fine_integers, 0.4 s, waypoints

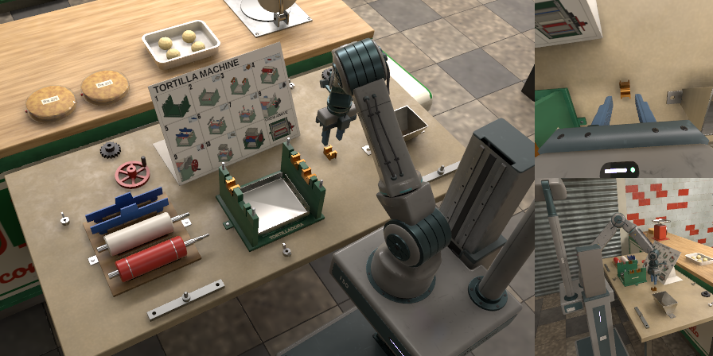R -92 -469 898, 1 -1 -100, -100 6 -1, 40. Base. Camera 745 395 2103, -37 -53 -76, -84 54 4
-9189,-46945,89840,21544,-22830,211,3984,0,0,0

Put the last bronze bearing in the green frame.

-9373,-46954,83532,21647,-22830,12,3984,0,0,-2
